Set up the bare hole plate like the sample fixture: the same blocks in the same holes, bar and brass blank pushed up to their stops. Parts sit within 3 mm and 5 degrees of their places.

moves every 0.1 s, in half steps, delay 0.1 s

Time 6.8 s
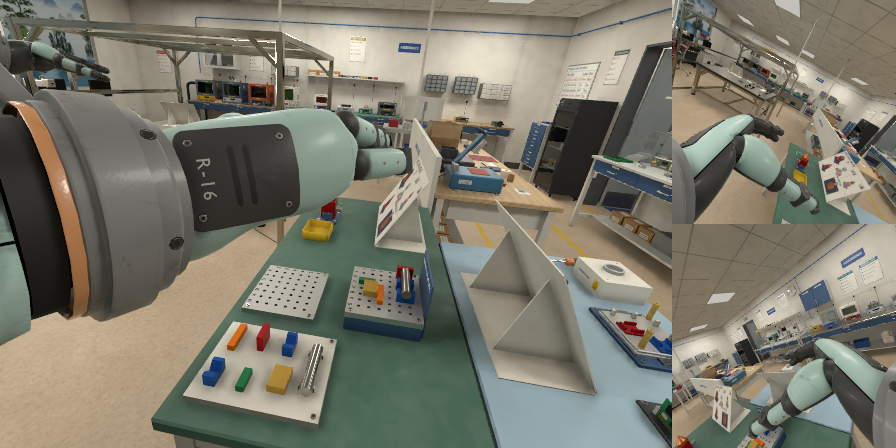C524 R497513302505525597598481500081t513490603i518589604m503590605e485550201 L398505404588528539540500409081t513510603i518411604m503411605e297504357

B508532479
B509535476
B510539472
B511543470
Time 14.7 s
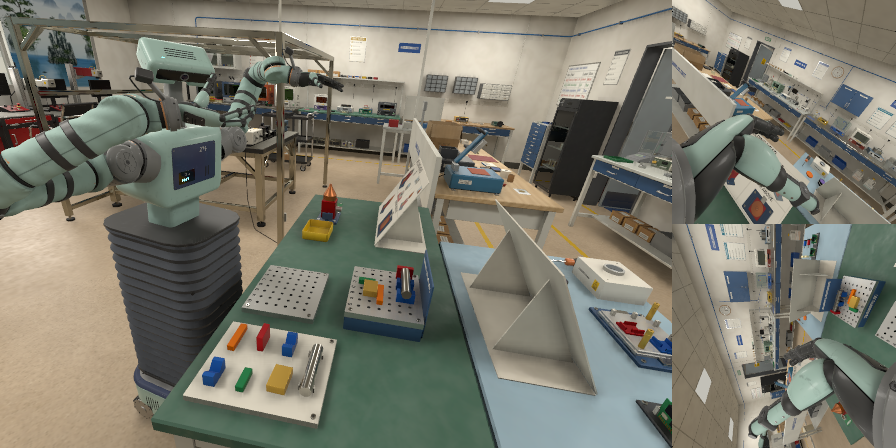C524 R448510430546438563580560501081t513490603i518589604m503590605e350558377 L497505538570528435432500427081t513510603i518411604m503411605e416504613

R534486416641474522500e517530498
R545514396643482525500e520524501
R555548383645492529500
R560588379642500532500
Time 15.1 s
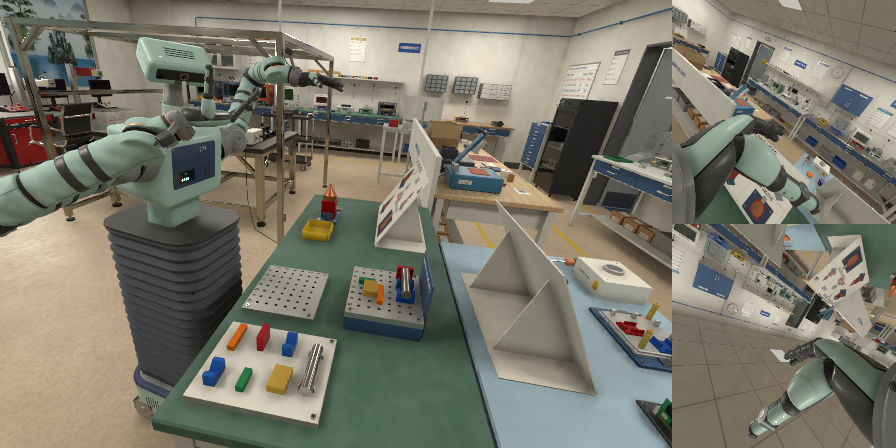C524 R455506410551415487565529570081t513490603i518589604m503590605e354564377 L497505538570528435432500427081t513510603i518411604m503411605e416504613

R554624387636508535500e514522501
R543652405626518539500e514512501
R527672426617524541500e515514502
R509680451606528544500e515514502
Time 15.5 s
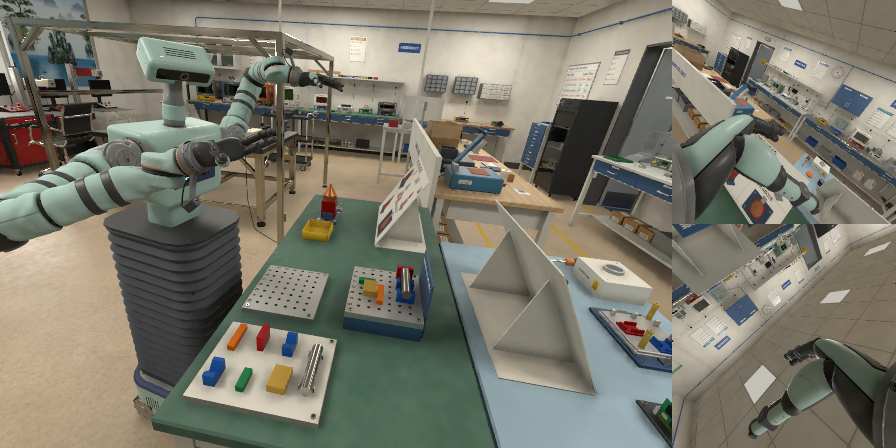C524 R467534383562479424569469565081t513490603i518589604m503590605e358570377 L497505538570528435432500427081t513510603i518411604m503411605e416504613

R492678474595532546500e518514502
R478668494582534547500e518516502
R467652506572532545500e517516503
R461630514559530540500e517514503
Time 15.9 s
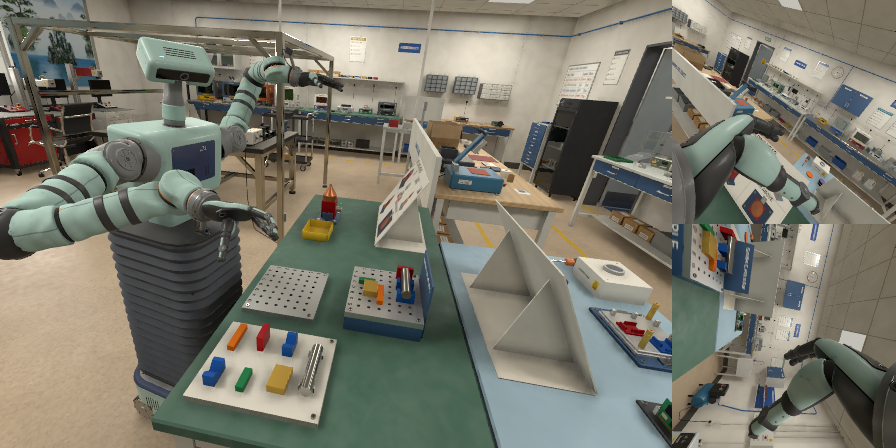C524 R466576376538554425591463519081t513490603i518589604m503590605e361574377 L497505538570528435432500427081t513510603i518411604m503411605e416504613

R458608520547526539500
R461584523537520534500
R467564523529516528500
R472546517522514521500
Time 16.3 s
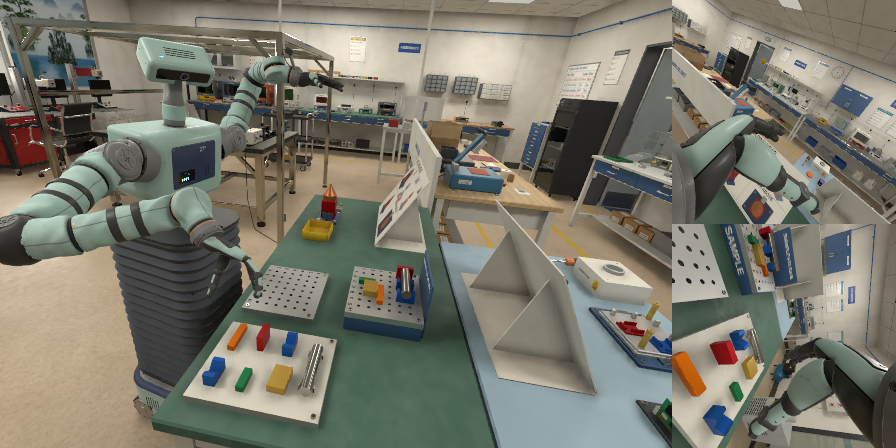C524 R457603380506585447599487490081t513490603i518589604m503590605e363577378 L497505538570528435432500427081t513510603i518411604m503411605e416504613

R481526512512508513500
R490510507505504506500
R497500503503502503500
hold
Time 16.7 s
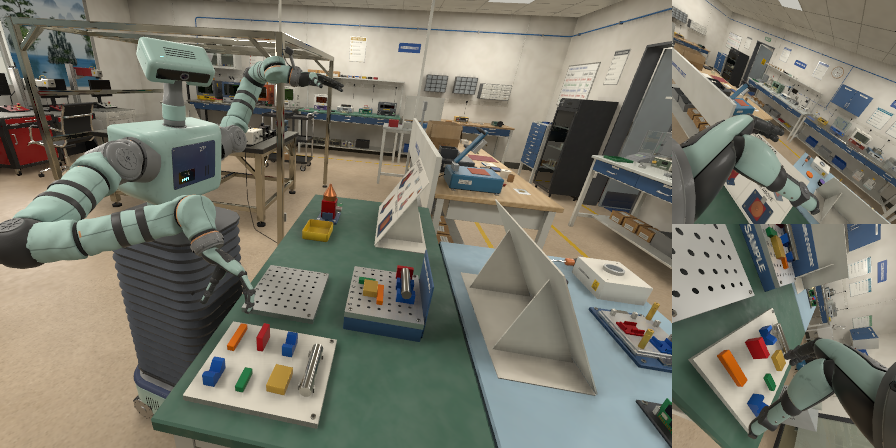C524 R452610383493590457598499483081t513490603i518589604m503590605e364578378 L497505538570528435432500427081t513510603i518411604m503411605e416504613

hold
hold
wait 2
R496494501
hold
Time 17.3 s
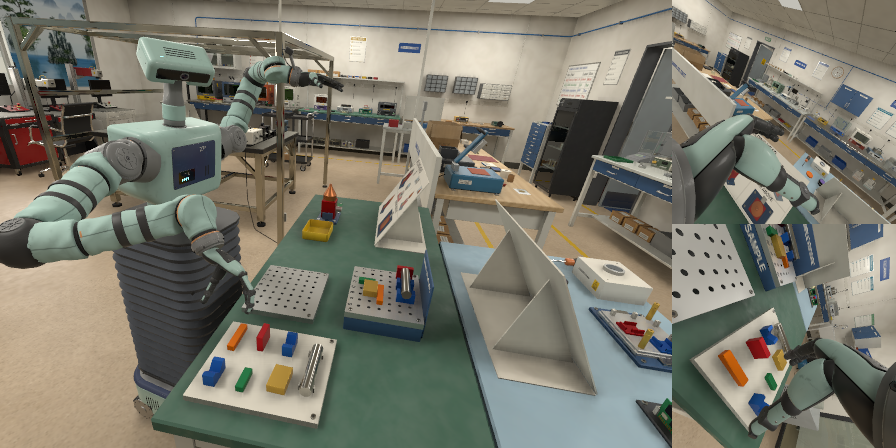C524 R452610383492590457598500482081t513490603i518589604m503590605e364578378 L497505538570528435432500427081t513510603i518411604m503411605e416504613

R497494503
hold
hold
hold
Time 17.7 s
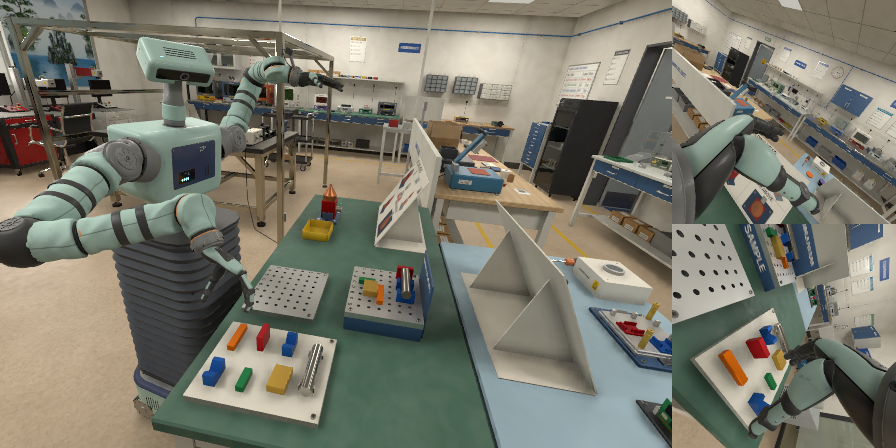C524 R452610384492590457598500482081t513490603i518589604m503590605e364578378 L497505538570528435432500427081t513510603i518411604m503411605e416504613

Ri499500500m500496500
Ri498500500m500476497
Ri496500500m501455480
Ri496500500m501455466
Rm501473462
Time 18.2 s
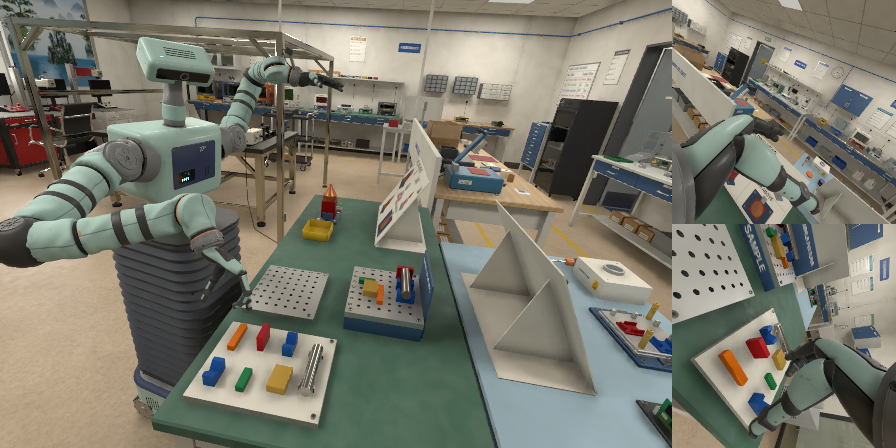C524 R452610384492590457598500482069t513490603i515589604m505554594e364578378 L497505538570528435432500427081t513510603i518411604m503411605e416504613

Rm500492478
Rm501498490
Rm501499496
R499498501t500502501i500498501
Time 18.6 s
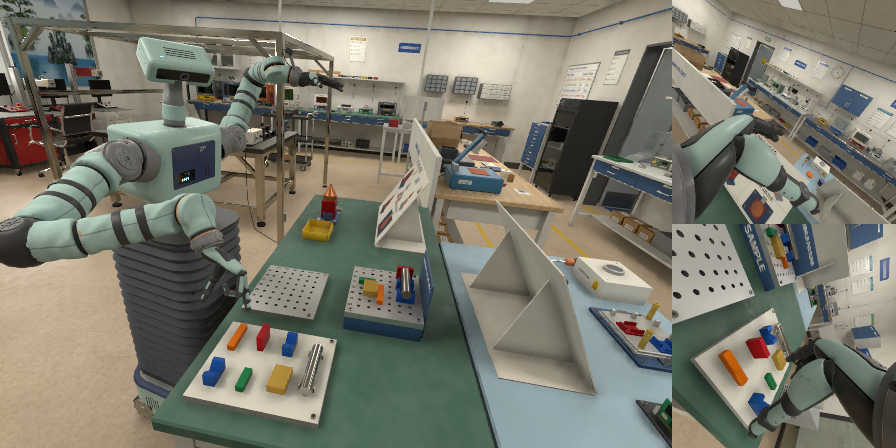C524 R452610384492590457598500482060t513489603i513588604m505537564e364578378 L497505538570528435432500427081t513510603i518411604m503411605e416504613

R506506503t500507501i500492501
R511518506t500512501i500488501
R515532508499498499500t500512501i500488500
R515542508i500489500
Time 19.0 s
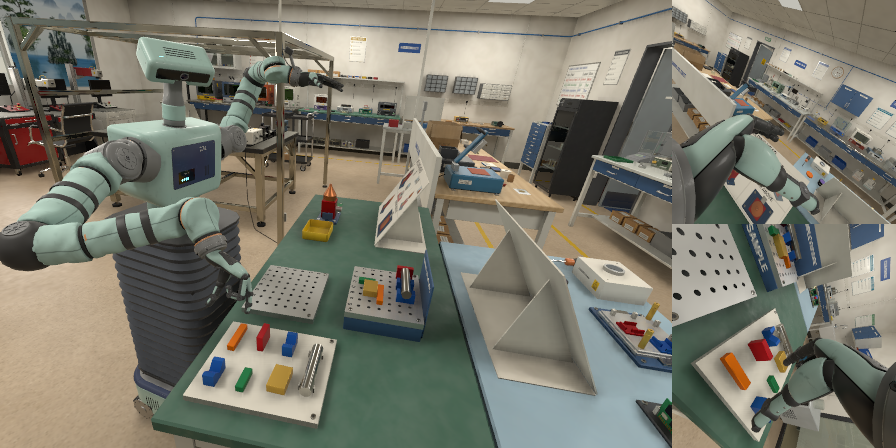C524 R454613384492590457598500483047t513497604i513577606m506537562e366580379 L497505538570528435432500427081t513510603i518411604m503411605e416504613

R511542506t500506499i500489500
R506534503t500503498i500494500
R500522503t500507499i500495500
R498510504t500510500i500496500
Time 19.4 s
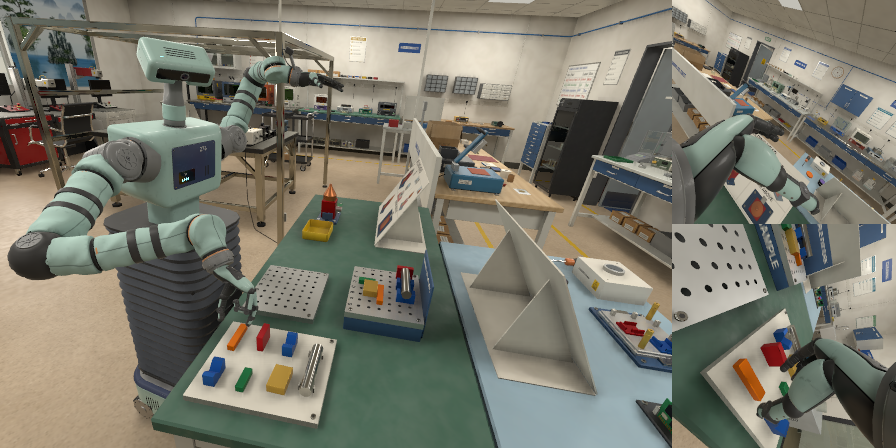C524 R456622385493590457599500483033t513506605i513566606m506537562e367586381 L497505538570528435432500427081t513510603i518411604m503411605e416504613

R499502501t500502500i500495499
Rt500511499i501486497m500500498
Rt500502500i499500500m499500500
Rt500506499i500497500
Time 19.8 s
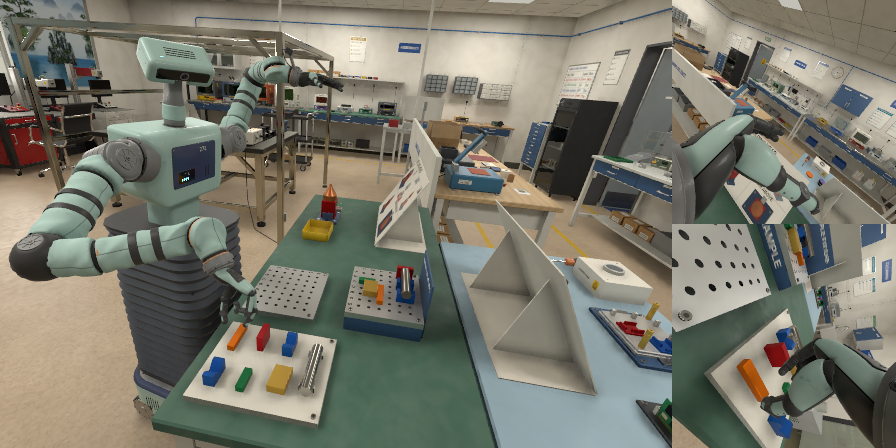C524 R456623385493590457599500483019t513515604i514556604m506537561e367587381 L497505538570528435432500427081t513510603i518411604m503411605e416504613

Rt499499500i499507501m500500501
Rt500499500
hold
hold
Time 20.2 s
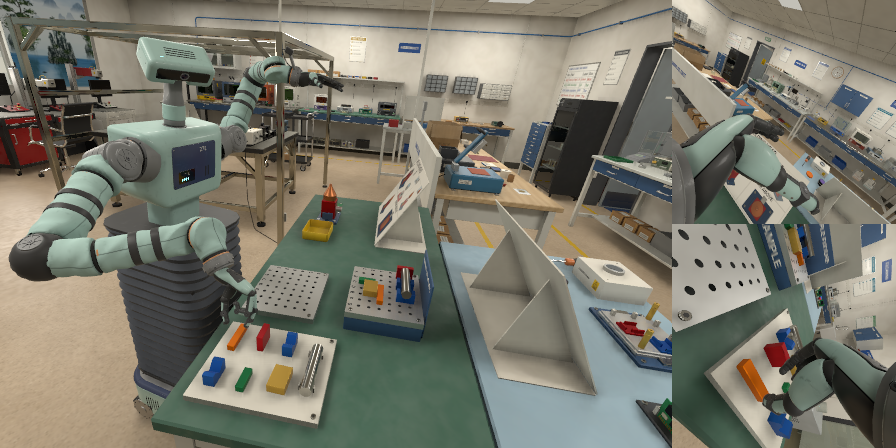C524 R456623385493590457599500483021t513516604i513562605m505536562e367587381 L497505538570528435432500427081t513510603i518411604m503411605e416504613

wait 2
R499506501t500505500i500496500
R499514501
R499520501t500505500i500496500
R499524501t500504500i500496500
